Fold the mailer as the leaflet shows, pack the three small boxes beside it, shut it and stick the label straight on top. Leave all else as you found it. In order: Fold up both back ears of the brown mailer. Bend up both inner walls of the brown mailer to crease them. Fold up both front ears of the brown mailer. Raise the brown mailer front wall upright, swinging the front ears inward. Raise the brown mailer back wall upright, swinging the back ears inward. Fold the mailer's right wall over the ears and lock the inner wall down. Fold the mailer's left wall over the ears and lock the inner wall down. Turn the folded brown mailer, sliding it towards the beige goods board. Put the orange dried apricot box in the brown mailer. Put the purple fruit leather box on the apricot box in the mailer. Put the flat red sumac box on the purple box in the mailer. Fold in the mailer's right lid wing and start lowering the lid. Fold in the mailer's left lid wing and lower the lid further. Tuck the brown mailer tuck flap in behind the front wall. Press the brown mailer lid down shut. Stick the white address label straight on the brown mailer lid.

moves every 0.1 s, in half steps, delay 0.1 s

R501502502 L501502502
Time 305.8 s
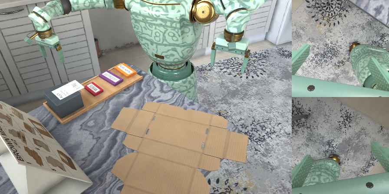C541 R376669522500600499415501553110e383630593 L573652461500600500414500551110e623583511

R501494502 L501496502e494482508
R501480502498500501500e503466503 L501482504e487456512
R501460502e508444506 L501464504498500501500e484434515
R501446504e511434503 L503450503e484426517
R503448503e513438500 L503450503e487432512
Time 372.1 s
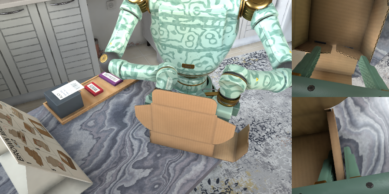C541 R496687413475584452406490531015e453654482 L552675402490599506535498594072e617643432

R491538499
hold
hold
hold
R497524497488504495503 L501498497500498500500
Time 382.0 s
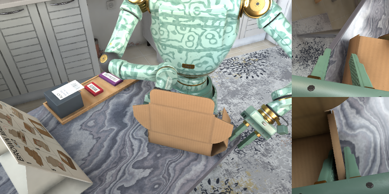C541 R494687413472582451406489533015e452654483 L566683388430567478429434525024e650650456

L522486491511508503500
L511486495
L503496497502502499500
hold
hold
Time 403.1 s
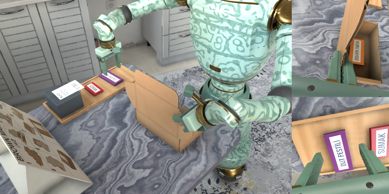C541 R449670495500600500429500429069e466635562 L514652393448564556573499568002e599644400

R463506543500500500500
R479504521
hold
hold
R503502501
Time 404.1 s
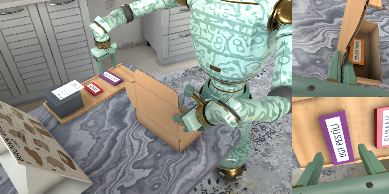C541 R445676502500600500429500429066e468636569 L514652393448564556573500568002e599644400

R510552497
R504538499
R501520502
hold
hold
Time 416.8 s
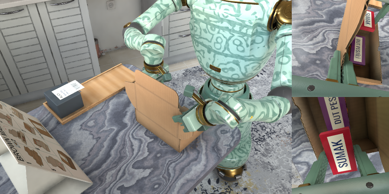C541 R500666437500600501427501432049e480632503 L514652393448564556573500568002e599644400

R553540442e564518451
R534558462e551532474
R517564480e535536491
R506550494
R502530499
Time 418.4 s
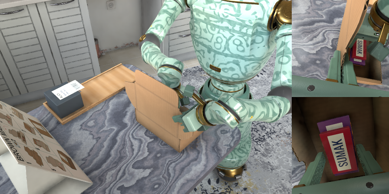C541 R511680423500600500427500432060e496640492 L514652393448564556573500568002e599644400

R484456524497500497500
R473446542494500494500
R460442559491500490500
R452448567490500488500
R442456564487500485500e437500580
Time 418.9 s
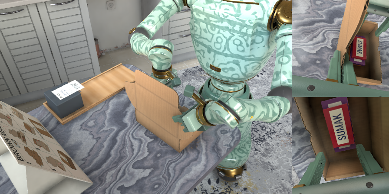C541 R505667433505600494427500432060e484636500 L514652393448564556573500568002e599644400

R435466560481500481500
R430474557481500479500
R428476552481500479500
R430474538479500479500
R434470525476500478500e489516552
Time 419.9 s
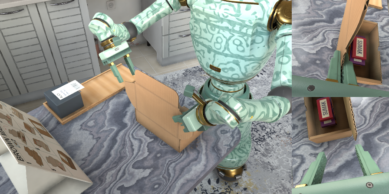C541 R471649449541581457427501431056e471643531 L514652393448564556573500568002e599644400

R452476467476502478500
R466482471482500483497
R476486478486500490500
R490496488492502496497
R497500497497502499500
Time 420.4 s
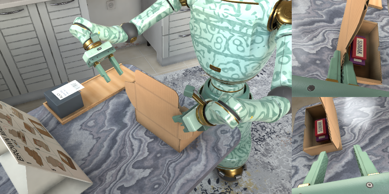C541 R461643442553565445427500431047e472641525 L514652393448564556573500568002e599644400

R503502501500500500497
hold
R501502502500500500497
R500502500
R500502500500500500497
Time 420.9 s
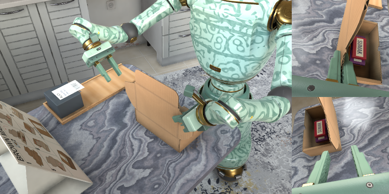C541 R461643442553564444427500432041e472641525 L514652393448564556573500568002e599644400

hold
R503500501500500500497
hold
R501502502500500500497
R500502500
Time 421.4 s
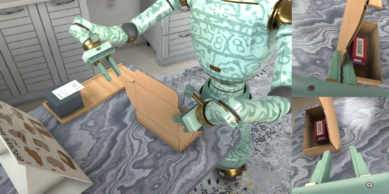C541 R461643442553564444427501432032e472641525 L514652393448564556573500568002e599644400

R500502500500500500497
hold
R501500502500500500497
hold
R503504497501500502475
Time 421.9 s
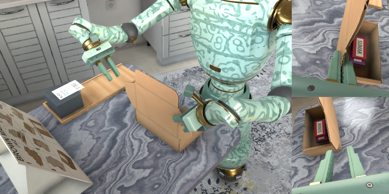C541 R461643442553564444427501432026e472641525 L514652393448564556573500568002e599644400

R512516479
R522530464e522514468 L500500500
R533540456
R539540463500500500514
R540526486
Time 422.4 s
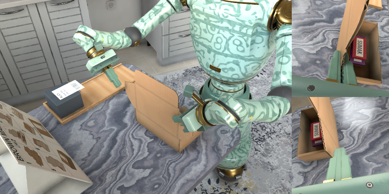C541 R466649435553565445427501431000e476644519 L514652393448564556573499568002e598644400

R536510510498502501521
R532502515
R533502504499500498506
R532502494
R530500489
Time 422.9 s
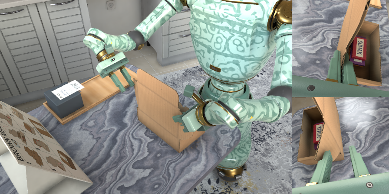C541 R474651435552564444427500432033e479650522 L514652393449564557574499567002e598643400

R529500485
R528500481
R528500477
R530500474500500500497e515502474
R528500470 L499502504
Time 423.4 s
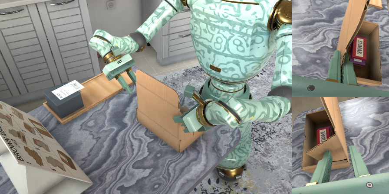C541 R481651431552565444427501432033e481651519 L514652393448565556573499568002e599644399

R527500471498500501491
R518500478
R510502486500500500478
R501502491
R500502492
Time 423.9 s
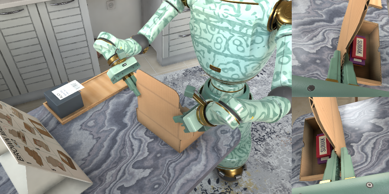C541 R485651426552565445427500432005e484651514 L514652393448564556573499568002e599644399

hold
R501502496499502498500
hold
hold
L497502505499500503518
hold
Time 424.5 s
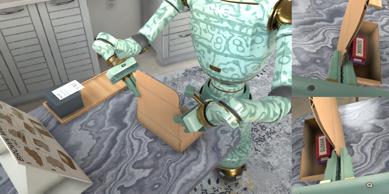C541 R484651425553565445428500431004e484650513 L514652393448565556573499568002e599644399

hold
hold
L508494493
L524482476
L541466458
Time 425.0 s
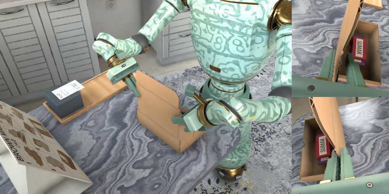C541 R484651425553564445427501431004e484650513 L515651392448564556573500568020e599644399

L556454445
L554452437
L543462430
L516492445
L483532474
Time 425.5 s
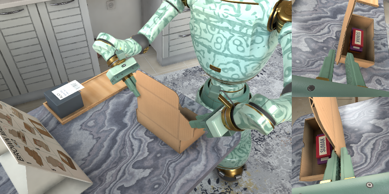C541 R484651425553564445427501431004e484650513 L526641376447564556573500568020e605633392

L463558503499500498480
L465558521
L482542531
L506522532500500500514e516534512
L516508533501500502527
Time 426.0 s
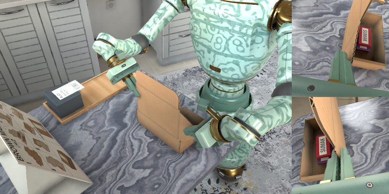C541 R484651425553564445427501431004e484650513 L520652379448565556573500568000e600636395

L510502532
L502502533500500500506
L494502533
L489502531
L484502528
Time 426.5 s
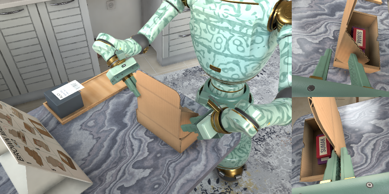C541 R484651425553564445428501431004e484650513 L522652386447564556573500569033e604643397

L479502527
L476502531
L474502531500500500497
L473500527
L476500522500500500492
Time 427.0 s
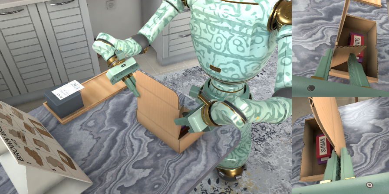C541 R484651425553564444427501432004e484650513 L517653393448565556573500568030e602645399

L483500514
L489502505501500502478
L490502501
L492502500
hold
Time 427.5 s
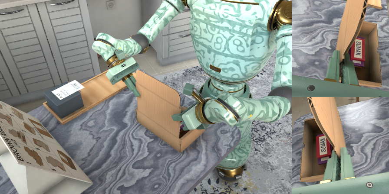C541 R484651425553564445428501431004e484650513 L513652395448565556574500568005e599644400

hold
hold
R512502505489502512500 L504502511491498511500
R520504511479502521500 L512504517482498522500
R524506516474502525500 L518506524477498526500e538556528
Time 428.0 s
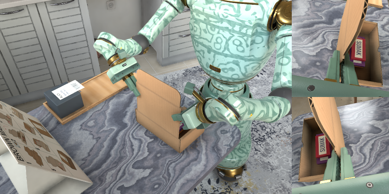C541 R485651426548564440428490431004e485654516 L515653396444564552574510567005e602648401

R524506516474502525500 L517506522477496528500
R524508516474502525500 L515508522477498528500
R524510516474502525500e544548526 L515510522477498528500
R523512514474502523500 L515512521477498528500
R523514514474502523500 L515512521477498528500
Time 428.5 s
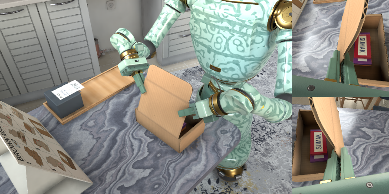C541 R490653431534560428433462436004e492664523 L519654400431560540569538562005e609659408

R521516514474502523500 L514514519477498528500
R521516514474502523500 L512516519477498528500
R521518512474502523500e565540528 L512516517477498528500e515548569
R521520512474500523500e570538529 L512518517477498528500e511546576
R518522511474500523500e570534531 L511520515477498528500
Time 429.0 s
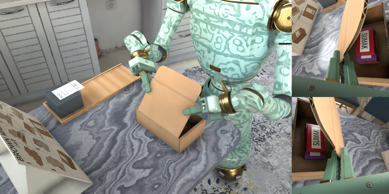C541 R494656434521550416446434448004e506675531 L523658404418550528557565550005e616671422

R516522512475500520516e565528532 L510520513479498527500
R509514516483500512500 L505512509487498519500
R501504523
R495494531
R491488538
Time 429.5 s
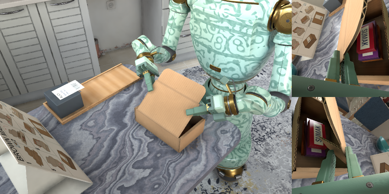C541 R496659439516540410455421458020e518681539 L525661406411541522546579541005e618678436

R491480551504502499500
R489474554509504495500
R490476536516506491500e444482509
R493480517525508486534e431472486
R496482501531508484500
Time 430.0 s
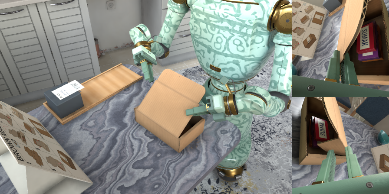C541 R494653450514546413450427453020e510679546 L525661406411541521546579541005e618678436

R495484497531510486500
R495486497531510486500
R497484497531510484500
R497484497533510484500
R497484497533510484500e432432464
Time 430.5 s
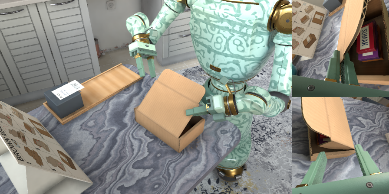C541 R492649449515567427436450441054e490667540 L525661406411541521546578541005e618678436

R497484497533510484500
R499484496531510484500
R498484494531510486500
R503486491530510489500
R522488476529508497500
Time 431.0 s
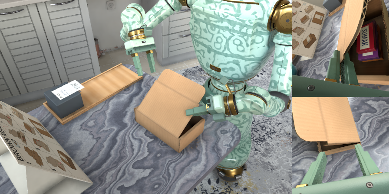C541 R492644448520583447425478437054e475649532 L525661406411541521546578541005e618678436

R543492462527506506500
R559494448526502515500e506426404
R566496442526500521500e522426395
R571496438524500524500e537420390
R574496435525500526500e550416392
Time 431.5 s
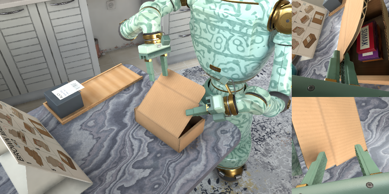C541 R504642435509595469424486436054e474631512 L525661406411541521546578541005e618678436

R573496438522500524500e565420398
R568498441522500523500e576426409
R555498454516498518500e571442432
R541500470510498512500e555462454
R532512494506498505500e527486479
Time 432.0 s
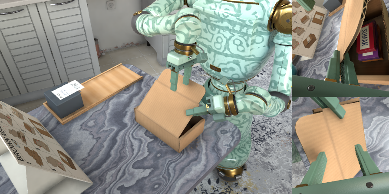C541 R520641421490599488427484433054e490613487 L525661406411541521546579541005e618678436

R528524514e503506497
R526536521
R520544519
R514550510500500500500
R505556503
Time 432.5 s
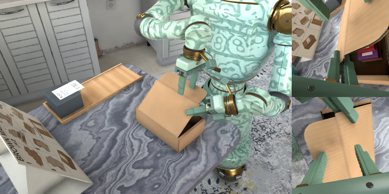C541 R525648423488599489428484433053e493615485 L525661407411541522546579540005e618679436

R494556494
R485552486e510546505
R478542477495500504500
R473530475488500510500
R473518475481500519500
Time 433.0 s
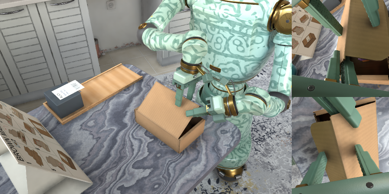C541 R522659419485598486428480433054e495626486 L525661406411541521546579541005e618679436

R477508480477500522500 L501498504502500506500
R486510490479500521500 L504504505497500511500
R493518498483502518500 L508510512491502518500
R499526503484502515500 L509514516488504521500
R501528504488502514500 L509516516486504521500
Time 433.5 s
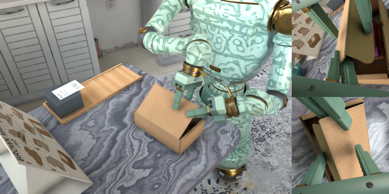C541 R520662417472592473433461437055e494630488 L525663406408535516539585536005e618680441

R504530507 L509518514485504519500
R506530506499502503500 L508516512486504517500
R504522505 L507512508495504510500
Le499500509
hold
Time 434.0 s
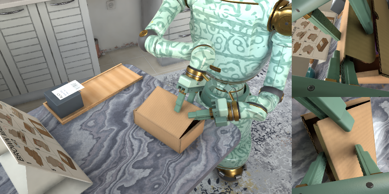C541 R521667419467590471434456439055e495634489 L527666408404525514528593525005e619683452

R498506501499500498500
hold
hold
R500508500511498488508
R501508502521496479510
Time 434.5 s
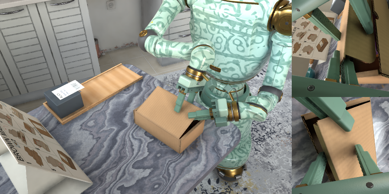C541 R521667419468590471434457439055e495634490 L527666408404525514528593525005e619683452

R501508502523496478500 L501500504501502504500
R501508502516498485500 L501500504501502504513
R501510504e504504499
R501508502503500495500
hold
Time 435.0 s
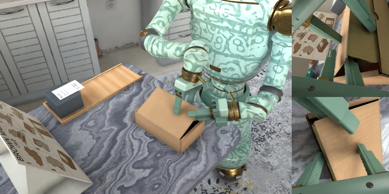C541 R522667419481597482431474433065e496633488 L527666408404525515528593526018e619683453

L504500501
L518496498
L538492494
L558486490503498497500
R501508502503500497500 L565482486506496494500
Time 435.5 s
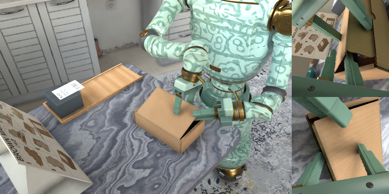C541 R522667419481597482431474433065e496633489 L532665407404524515527593526018e623683452

R501512504513500488500 L551484482512492486500e544490465
R504518507524500476500 L528490481519488480482
R504520507528500470500 L512492477522484476500
R504522505529500472500 L508492479523484474500
R503518503526500475500 L508490479523482474500
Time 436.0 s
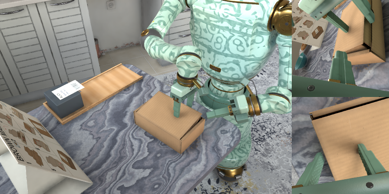C541 R523670420497600497428496430065e497632487 L542661402408538510538582542000e633680443

R501516504521500479500 L510492478523482472500e511470427
R501510502512500486500 L508492479523482474500e508466426
L507490477523482474500e509458422
L508492479523484474500e507454422
L510492478523484474500e505448423
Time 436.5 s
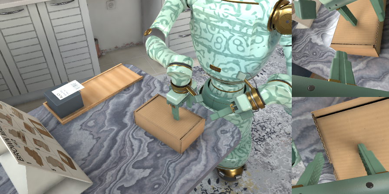C541 R523671420510599509429513431065e501630484 L544658396419558505547561564000e636673426

L510492478523484474500e506444425
L508492479523484474500e504442432
L507494483519486480500
L505496488512490486500
L503500495506496494500
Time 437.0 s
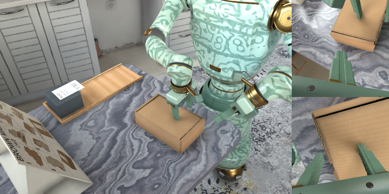C541 R523671420509599509429513431065e501630484 L546655390432573507548537579000e637660409

L501500497503498497500
hold
hold
R501490502 L499502503498500501540
R499470503500500500500 L499502503498500501540
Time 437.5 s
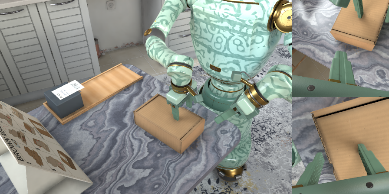C541 R523671420509599509429513431065e501630484 L546655390434574508548534581000e637658407

R484452509497502505500 L501502502500500500540
R464446520495502510500 L501500502500502500540
R437460534490502516500 L490500507499502496540
R413480544486504523461e428492552 L478498515498502488540
R404492549485506526500e429502562 L458496528497504478500
